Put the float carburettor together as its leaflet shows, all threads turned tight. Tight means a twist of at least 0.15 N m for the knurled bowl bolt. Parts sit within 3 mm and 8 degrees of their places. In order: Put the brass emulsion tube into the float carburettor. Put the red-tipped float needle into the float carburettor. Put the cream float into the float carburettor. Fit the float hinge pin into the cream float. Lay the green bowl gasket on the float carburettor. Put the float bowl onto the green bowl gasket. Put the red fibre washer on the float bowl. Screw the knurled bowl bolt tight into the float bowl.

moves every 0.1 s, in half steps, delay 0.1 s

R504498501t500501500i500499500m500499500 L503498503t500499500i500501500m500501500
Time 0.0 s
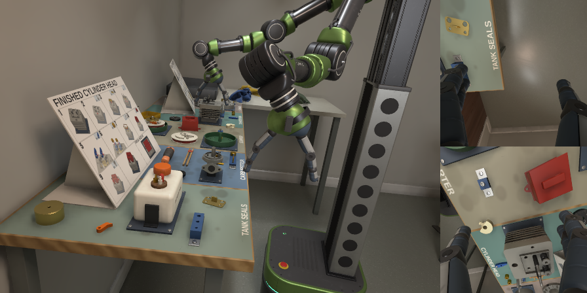C521 R496572605500600500402500522126t500425646i512574647m488574647e561488619 L540567404500600500598500478126t500575645i512426647m488426647e578509475

R494500501499502506500t500503501i500498501m500498501 L501498513500504500500t500497501i500503501m500503501
R480506500499502516500t500507503i500494502m500494502 L500498529502512500500t500490504i500508503m500508503
R472512498496504526500t500503501i500498501m500498501 L495498560504528499500t500497501i500502501m500502501
R474514498495502532500t500510503i500492502m500492502 L491498596507544497500t500487504i500510503m500510503
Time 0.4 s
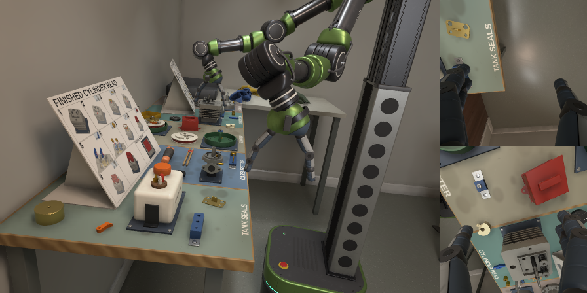C521 R494572604496600500403497522124t500429647i512570648m488570648e561488619 L540567406500600500597500475122t500570648i512430648m488430648e578510476

R482512500494502538500t500499499i500502499m500502499 L487498626509558498500t500502497i500500498m500500498
R491506502493500541500t500510502i500492502m500492502 L486498646511568496500t500502497i500501498m500501498
R503496503493500543500t500497497i500501498m500501498 L484498656513572499500t500504497
R516484503492498545500t500498497i500500498m500500498 L486498659513574499500t500498499i500502499m500502499
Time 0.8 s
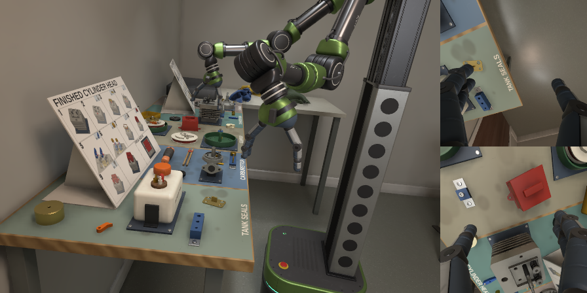C521 R490574604477597497405479523113t500436649i512566649m488566649e569499620 L537567425502600505585500448118t500568646i512433647m488433647e583518489

R528470504494498546500t500497497i500501498m500501498 L485498661515576499500t500496500i500504500m500504500
R538460504494498546500t500502500 L485498661514576501500t500496500i500504500m500504500
R546460512498494538500t500514503i500490502m500490502 L483498660516576501500t500496500i500504500m500504500
R550468523503486525500t500503500i500497500m500497500 L483498660516574503500t500496500i500504500m500504500
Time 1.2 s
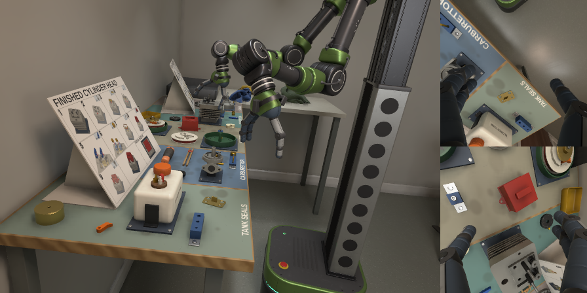C521 R493570604455589493412458524115t500434646i512566647m488566647e587513622 L535567449506599510558505419110t500564646i512437647m488437647e591524504

R563480547515472518500t500501499i500497499m500497499 L483498662518574504500t500496500i500504500m500504500
R583488571527458516500t500499498i500499499m500499499 L483500662517574506500t500496500i500504500m500504500
R607492593538444514500t500502499i500498499m500498499 L483500662519574506500t500496500i500504500m500504500
R624492605546434514500t500503500i500496500m500496500 L485500661519574508500t500496500i500504500m500504500
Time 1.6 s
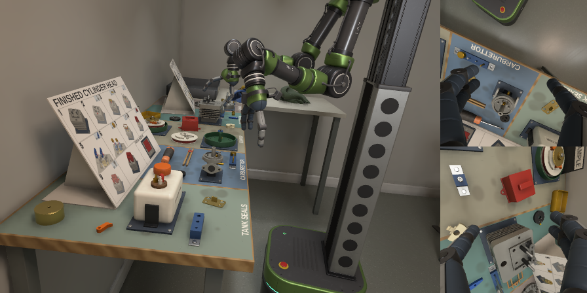C521 R503567612446584492416447507104t500439646i512561647m488561647e601521624 L531567474509598515522513403100t500559646i512442647m488442647e600527514

R633490613552430507500t500504500i500496500m500496500 L485498661521574509500t500496500i500504500m500504500
R636488616556428498500t500504500i500496500m500496500 L483498660520572511500t500495500i500505500m500505500
R636488618556426486500t500504500i500496500m500496500 L483498662522572511500
R634488617555424473500t500504500i500496500m500496500 L481500662522572511500t500495500i500505500m500505500
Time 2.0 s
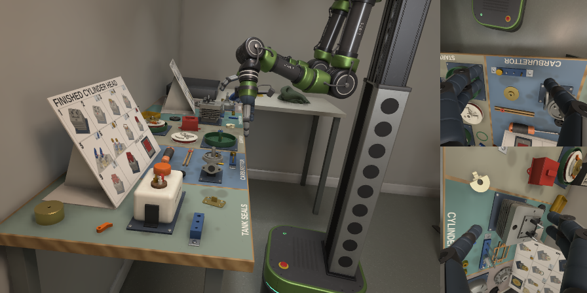C521 R520566626445583494422446468097t500443646i512557647m488557647e621527627 L529567495512597520487521403092t500555646i512446647m488446647e607528518

R632490617549422462500t500504500i500496500m500496500 L481500662524572513500i500504500m500504500
R630490617542422450500t500504500i500496500m500496500 L481500660524572513500t500495500i500505500m500505500
R628490616533420444500t500504500i500495500m500495500 L481500660523572515500i500505500m500505500
R628490616527418442500t500504500i500495500m500495500 L481500660525572516500t500495500i500505500m500505500
